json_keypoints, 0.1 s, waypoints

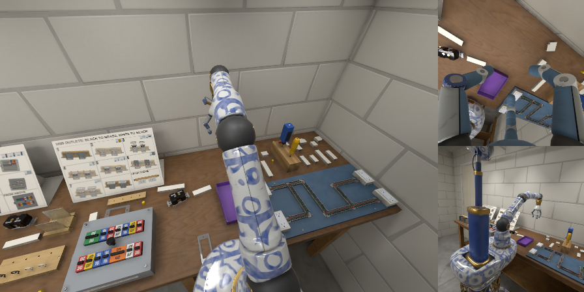R 643 -29 1145, 0 0 -100, 2 -100 0, 69, tips 0 -43 147, 37 21 146, -37 21 147. Base. Camera 21 132 1624, 72 -19 -67, -25 -97 0
{"arm": {"points": [642.4, -28.9, 1265.3, 641.5, 16.1, 1145.4, 643.7, -73.3, 1145.2], "thumb": [0.0, -42.5, 146.5], "index": [37.3, 21.1, 146.2], "middle": [-36.9, 21.4, 146.6]}, "base": [0.0, 0.0, 0.000]}

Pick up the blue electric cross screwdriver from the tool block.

{"arm": {"points": [642.7, -30.3, 1265.1, 641.8, 15.0, 1145.3, 644.0, -74.6, 1145.0], "thumb": [0.0, -42.6, 146.5], "index": [37.5, 21.2, 146.2], "middle": [-37.5, 21.0, 146.5]}, "base": [-9.9, -66.0, 0.003]}
